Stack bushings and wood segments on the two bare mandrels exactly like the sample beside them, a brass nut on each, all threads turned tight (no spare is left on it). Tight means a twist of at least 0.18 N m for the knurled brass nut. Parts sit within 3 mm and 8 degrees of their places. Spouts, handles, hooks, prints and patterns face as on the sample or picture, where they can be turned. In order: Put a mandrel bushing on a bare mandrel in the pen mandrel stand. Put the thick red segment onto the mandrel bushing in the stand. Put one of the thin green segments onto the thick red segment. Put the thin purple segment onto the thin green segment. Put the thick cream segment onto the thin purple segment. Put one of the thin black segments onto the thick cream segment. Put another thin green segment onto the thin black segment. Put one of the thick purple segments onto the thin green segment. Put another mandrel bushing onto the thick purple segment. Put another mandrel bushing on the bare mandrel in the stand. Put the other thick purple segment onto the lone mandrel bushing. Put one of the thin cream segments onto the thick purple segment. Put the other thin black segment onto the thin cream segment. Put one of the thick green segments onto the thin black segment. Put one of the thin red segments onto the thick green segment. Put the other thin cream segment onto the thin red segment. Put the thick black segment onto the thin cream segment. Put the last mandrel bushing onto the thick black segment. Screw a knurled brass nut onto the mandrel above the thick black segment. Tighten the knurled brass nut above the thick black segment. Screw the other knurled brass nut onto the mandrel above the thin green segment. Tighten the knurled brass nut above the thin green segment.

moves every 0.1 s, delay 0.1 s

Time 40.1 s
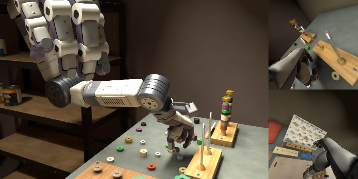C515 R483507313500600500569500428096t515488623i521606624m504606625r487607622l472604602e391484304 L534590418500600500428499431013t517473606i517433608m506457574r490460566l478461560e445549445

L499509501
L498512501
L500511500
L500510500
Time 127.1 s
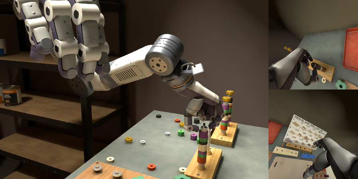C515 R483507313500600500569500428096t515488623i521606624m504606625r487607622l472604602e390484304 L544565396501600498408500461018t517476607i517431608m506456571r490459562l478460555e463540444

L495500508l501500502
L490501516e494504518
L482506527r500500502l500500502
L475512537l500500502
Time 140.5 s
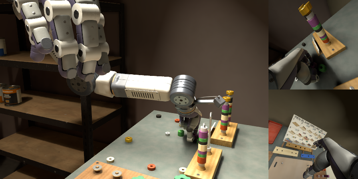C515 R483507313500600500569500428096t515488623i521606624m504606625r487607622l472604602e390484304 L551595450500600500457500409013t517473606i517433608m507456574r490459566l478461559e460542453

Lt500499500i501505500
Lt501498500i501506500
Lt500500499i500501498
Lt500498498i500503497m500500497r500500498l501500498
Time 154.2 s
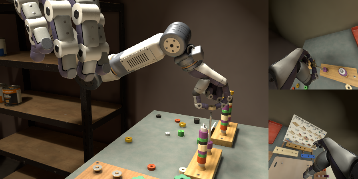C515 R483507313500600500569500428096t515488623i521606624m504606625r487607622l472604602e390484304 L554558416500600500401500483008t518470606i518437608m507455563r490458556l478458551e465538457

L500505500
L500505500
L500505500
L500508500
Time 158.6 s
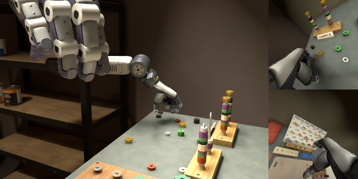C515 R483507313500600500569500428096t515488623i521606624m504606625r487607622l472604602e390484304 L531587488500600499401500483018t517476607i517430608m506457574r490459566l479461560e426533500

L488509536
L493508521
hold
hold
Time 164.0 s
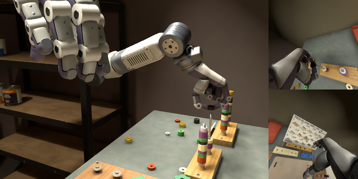C515 R483507313500600500569500428096t515488623i521606624m504606625r487607622l472604602e391484304 L554558416500600500401500483009t518470606i518437608m506455563r489457556l478458551e467535462

hold
hold
L500503500
L499505500
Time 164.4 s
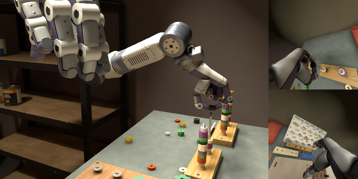C515 R483507314500600500569500428096t515488623i521606624m504606625r487607622l472604602e391484304 L554558416500600500401500483009t518470606i518437608m506455563r489457556l478458551e467535461

L499506500t499497499
L500505500
L500505500
L500506500
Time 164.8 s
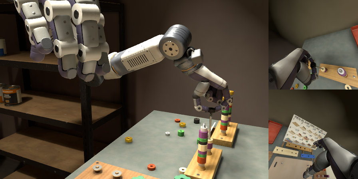C515 R483507313500600500569500428096t515488623i521606624m504606625r487607622l472604602e391484304 L554560416500600500401500483009t517470606i518437608m506455563r489457556l478458551e467536461

L500508500
L500511501499500500500
L500514501495500499500
L500517501490500498500
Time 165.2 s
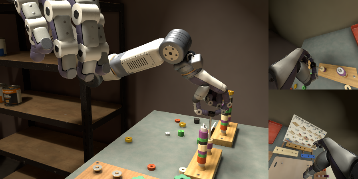C515 R483507313500600500569500428096t515488623i521606624m504606625r487607622l472604602e390484304 L554563416500600500401500483009t517470607i518437608m506455563r489457556l478458551e466537461

L500521501485500498500
L499524501482500497500
L499524501481500497500
L500523501483500497500e480508509
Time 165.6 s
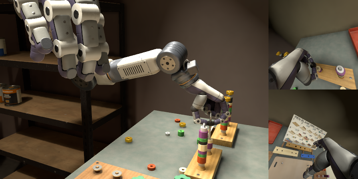C515 R483507313500600500569500428096t515488623i521606624m504606625r487607622l472604602e390484304 L554571415503598482401500483009t517470607i518437608m506455563r489457556l478458551e459540464

L500522501488500497500e486505506
L500519501494499498500e491504503
L500512500e496503500
L500505500499500500500e499501499
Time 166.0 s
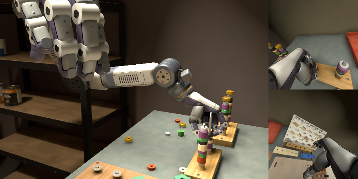C515 R483507314500600500569500428096t515488623i521606624m504606625r487607622l472604602e390484304 L554579415506594465401500483009t517470607i518437608m506455563r489457556l478458551e453543466

hold
hold
hold
Lt500499499i500503499
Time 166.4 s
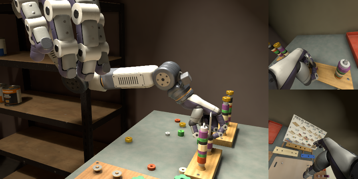C515 R483507313500600500569500428096t515488623i521606624m504606625r487607622l472604602e390484304 L554580415506593464401500483009t517470607i518437608m506455563r489457556l478458551e453543466

Lt499500500i500501500
Lt500502500i500498500
L500501500t500505501i500496500
Lt500507500i500493499m500501503r500501502l500501501
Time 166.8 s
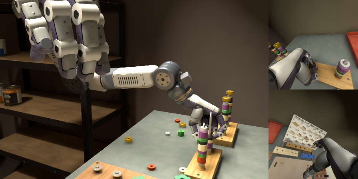C515 R483507313500600500569500428096t515488623i521606624m504606625r487607622l472604602e390484304 L554580415506593464401500483010t517470607i518437608m506455563r489457556l478458551e453543466

Lt500505500i499494500m500501507r501503503l501503503
Lt500502499i499497500m500502508r500502506l501502506
Lm500501507r500501504l501501504
Lm500500505r500500503l500500503
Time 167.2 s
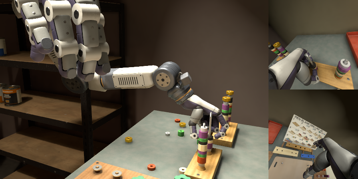C515 R483507313500600500569500428096t515488623i521606624m504606625r487607622l472604602e390484304 L554580415506593464401500483018t517477607i517430608m506456569r490460559l478460554e453543466

L500499501r500500502l500500502
L499499504501499500500r500500502
L498498510503498501500r500500502l501500502
L496499518507496502500r500500502
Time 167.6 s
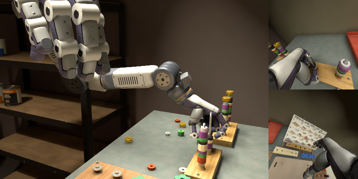C515 R483507313500600500569500428096t515488623i521606624m504606625r487607622l472604602e390484304 L554580415506593465401500483018t517476606i517430608m506456574r490460563l478460557e452543466

L494500526513494503500r500500502l501500502
L491501532516491504500r500500502
L489503536516489504500
L488506540515486505500
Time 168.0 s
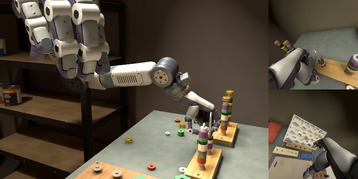C515 R483507314500600500569500428096t515488623i521606624m504606625r487607622l472604602e390484304 L551580425505598479403500475018t517476606i517430608m506456574r490460565l479460559e452543469

L486509545513484505500
L485511550510483504500
L483514552506483503500e485501515
L486514545503485502500
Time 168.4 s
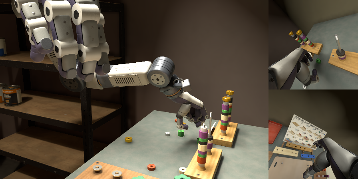C515 R483507313500600500569500428096t515488623i521606624m504606625r487607622l472604602e390484304 L546583443501600497410500456018t517476606i517430608m506456574r490460566l479460560e449543472

L490515533501490501500
L494512518500494500500
hold
L500502501
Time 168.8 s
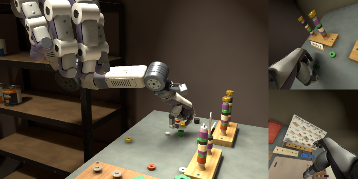C515 R483507314500600500569500428096t515488623i521606624m504606625r487607622l472604602e390484304 L541589457500600499418500442018t517476606i517430608m506456574r490460566l479460560e444544476

hold
hold
L500505500
L500511500
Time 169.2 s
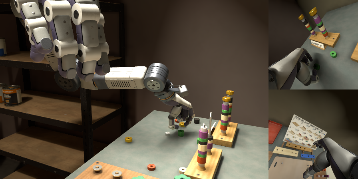C515 R483507313500600500569500428096t515488623i521606624m504606625r487607622l472604602e390484304 L541589458500600499419500442018t517476606i517430608m506456574r490460566l479460560e443544475

L500514499
L500513499
L499511500
L500508500
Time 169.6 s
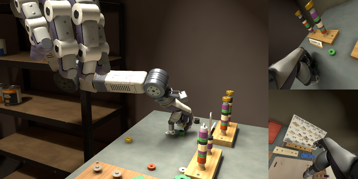C515 R483507313500600500569500428096t515488623i521606624m504606625r487607622l472604602e390484304 L541594458500600499419500442018t517476606i517430608m506456574r490460566l479460560e443544474

hold
hold
L500500500
Lt501495500i501505500
hold
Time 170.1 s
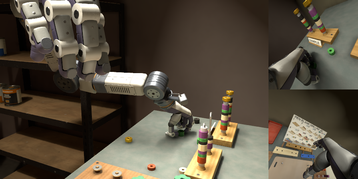C515 R483507313500600500569500428096t515488623i521606624m504606625r487607622l472604602e390484304 L541596458500600499419500442018t517476606i517430608m506456574r490460566l479460560e443545474

Lt500496500i500505500
Lt500498500i500505500
Li501505500
Lt500503500i501505500
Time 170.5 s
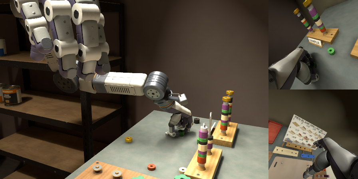C515 R483507313500600500569500428096t515488623i521606624m504606625r487607622l472604602e390484304 L541596458500600499419500442010t517472606i518436608m506456574r490460566l479460560e443545474

Lt500500499i500501499
Lt500497498i500502498m500500498r500500498l500500498
Lt500494498i500502498m500500497r500500497
Lm500500497l501500497
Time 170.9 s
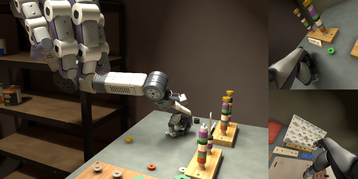C515 R483507313500600500569500428096t515488623i521606624m504606625r487607622l472604602e390484304 L541596458500600499419500442009t517472606i518438607m506456573r490460565l479460559e443545474

Lt501495499i501506498m500500497r500500497
Lm500500497r500500497l501499498
Lm500500497l500500498
Lt500496498m500500497r500500497l500500498
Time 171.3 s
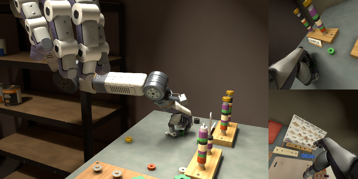C515 R483507313500600500569500428096t515488623i521606624m504606625r487607622l472604602e390484304 L541596458500600499419500442008t518470606i518438608m506456569r490460561l479460556e443545474

hold
L500499500m500500497r500499497l500499498
L500496500
L501491498m500500497r500499498l500499498
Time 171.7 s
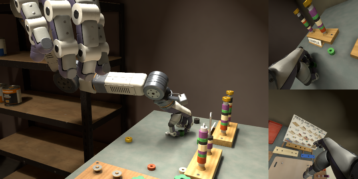C515 R483507313500600500569500428096t515488623i521606624m504606625r487607622l472604602e390484304 L541596458500600499419500442008t518470606i518438608m506456566r490460559l479460553e443545474

L502481494
L504470487
L507461478500503500500m500499499r500499499l500499499e516495497
L509456469500506501500
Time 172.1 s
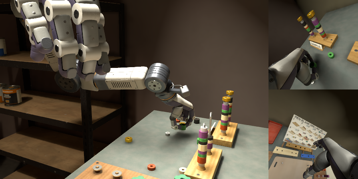C515 R483507314500600500569500428096t515488623i521606624m504606625r487607622l472604602e390484304 L542587454501600499419500442008t518470606i518438608m506456563r490459557l478459552e444544474

L511455463500511501500
L512456458500515500500r499499499
L513461456500518500500
L514463454500519500500
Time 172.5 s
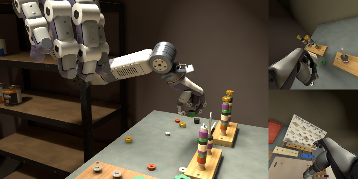C515 R483507313500600500569500428096t515488623i521606624m504606625r487607622l472604602e391484304 L547570440500600500410500456008t518470606i518438608m506455563r490458556l478458551e453542471

L514469452500518500500
L514474452500516500500
L511484460500512500500
L509491472500508500500
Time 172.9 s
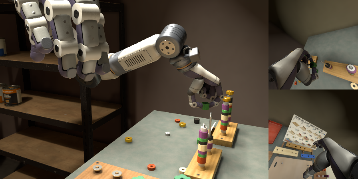C515 R483507313500600500569500428096t515488623i521606624m504606625r487607622l472604602e391484304 L552558421500600500403500478008t518470606i518438608m506455563r490458556l478458551e464537464

L504497486
L501499495499502500500
L500500500
hold
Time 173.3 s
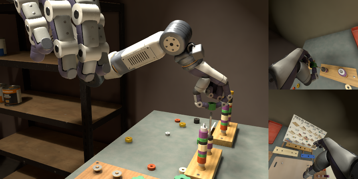C515 R483507313500600500569500428096t515488623i521606624m504606625r487607622l472604602e390484304 L554557416500600500401500483008t518470606i518438608m506455563r490458556l478458551e467536460

hold
L500503500
L500506500
L500507500
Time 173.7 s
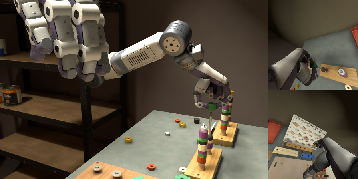C515 R483507313500600500569500428096t515488623i521606624m504606625r487607622l472604602e390484304 L554557416500600500401500483008t518470606i518438608m506455563r490458556l478458551e467536460

L500505500
L500504500
L500505500
L500507500
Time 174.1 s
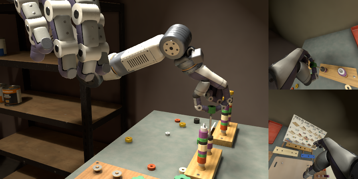C515 R483507313500600500569500428096t515488623i521606624m504606625r487607622l472604602e390484304 L554559416500600500401500483008t518470606i518438608m506455563r490458556l478458551e466537460

L500510500e498501503
L500514500498500500500e495503505
L500517500494500499500
L499521500489500498500
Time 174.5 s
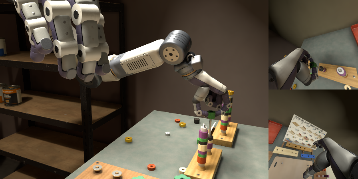C515 R483507313500600500569500428096t515488623i521606624m504606625r487607622l472604602e390484304 L554564416500600498401500483008t518470606i518438608m506455563r490458556l478458551e465537461

L500523501486500497500
L500524501485500497500
L500523501485500497500
L500518501488500498500
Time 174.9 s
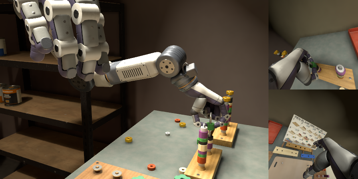C515 R483507313500600500569500428096t515488623i521606624m504606625r487607622l472604602e391484304 L554573415503598480401500483008t518470607i518438608m506455563r490458556l478458551e459541463

L500512501492500498500
L500506501496499499500
hold
hold
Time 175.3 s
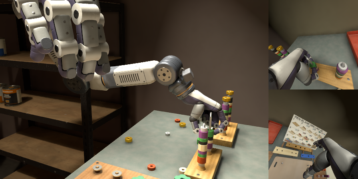C515 R483507313500600500569500428096t515488623i521606624m504606625r487607622l472604602e390484304 L554577415505595470401500483008t518470607i518438608m506455563r490458556l478458551e454543464

Lt500497498i501505498
Lt500499499i500502499
L500501500t500501500i500499500
Lt500504501i500497500
Lt499506501i499495500
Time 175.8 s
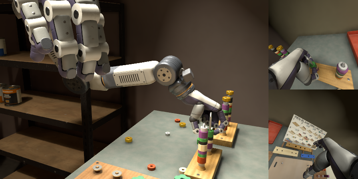C515 R483507313500600500569500428096t515488623i521606624m504606625r487607622l472604602e391484304 L554577415505595470402500483010t518471607i518436608m506455563r490458556l478458551e454543464

Lt499508501i499493499m500501505r500500503l500502503
Lt499503499i499495499m500502507r500501504l500501503
Lm500501509r500502507l500501504
Lm500500506r500500504
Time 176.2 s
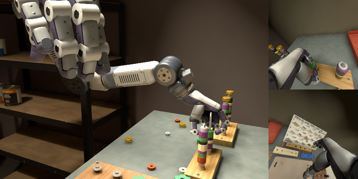C515 R483507313500600500569500428096t515488623i521606624m504606625r487607622l472604602e391484304 L554577415505595470402500483019t517477607i517430607m506457568r490458559l478459554e454543464

Lm500499504r500500504l501502504
L499499502i500501500r500500502
L495496506502501500500m500500502r500500502l501501503
L489493510504501501500m500500501r500500502
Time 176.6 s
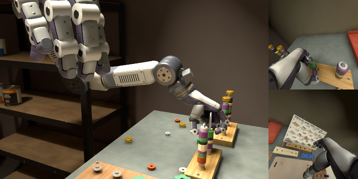C515 R483507313500600500569500428096t515488623i521606624m504606625r487607622l472604602e391484304 L554577415505595470402500483018t517476606i517430607m506456573r490459564l478461558e454543464

L474494510510500502500
L460499506514500503500r500501501
L450506498516500503500
L446511490515500503500
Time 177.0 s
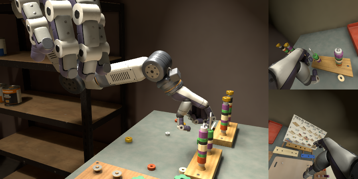C515 R483507314500600500569500428096t515488623i521606624m504606625r487607622l472604602e391484304 L542576419503599484401500483018t517476606i517431607m506456574r490459566l478461559e450544468

L446516483512500502500e475509498
L449519478508500502500
L455523474505500501500
L463524472
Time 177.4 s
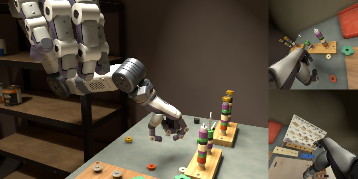C515 R483507313500600500569500428096t515488623i521606624m504606625r487607622l472604602e391484304 L522582413501600498401500483018t517476606i517431607m506456574r490460566l479461559e439548468

L475522476501500501500
L486518484
L494511492
hold
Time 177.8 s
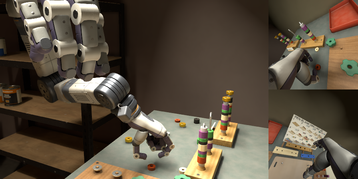C515 R483507313500600500569500428096t515488623i521606624m504606625r487607622l472604602e391484304 L512590405500600500402500483018t517476606i517431607m506456574r490460566l479461559e432551463

hold
L500500500
hold
L500503500
L500509500
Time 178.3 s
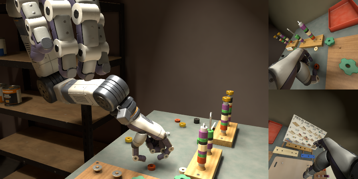C515 R483507314500600500569500428096t515488623i521606624m504606625r487607622l472604602e390484304 L512590404500600500401500483018t517476606i517431607m506456574r490460566l479461559e432551462

L500513500
L500514500
L500512500
L500509500
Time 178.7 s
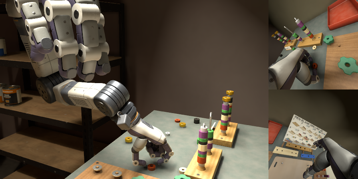C515 R483507313500600500569500428096t515488623i521606624m504606625r487607622l472604602e390484304 L512595404500600500401500483018t517476606i517431607m506456574r490460566l479461559e431551462

L500506500
hold
hold
Lt500495500i500504501
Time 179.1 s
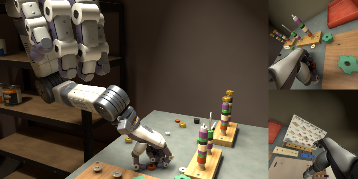C515 R483507313500600500569500428096t515488623i521606624m504606625r487607622l472604602e390484304 L512597404500600500401500483018t517476606i517431607m506456574r490460566l479461559e431552462

hold
hold
Lt500498500i500505500
Lt500498500
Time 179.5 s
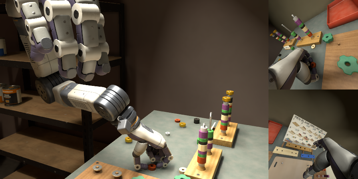C515 R483507314500600500569500428096t515488623i521606624m504606625r487607622l472604602e390484304 L512597404500600500402500483012t517472606i517434607m506456574r490460566l479461559e431552462

Li500505500
Lt500502500i500501500
Lt500499499i500502499m500500499r500500499l500500499
Lt500497498i500503498m500500497r500500497l501500497
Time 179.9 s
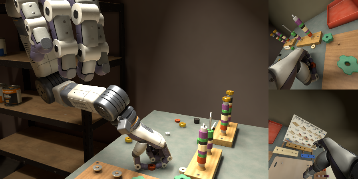C515 R483507313500600500569500428096t515488623i521606624m504606625r487607622l472604602e390484304 L512597404500600500402500483010t517472606i518437607m506456574r490460566l479461559e431552462

hold
Lt501496499i501504499m500500497r500500497
Li501505499m500500497r500500497l501499498
Lt500497499m500500497l501499498
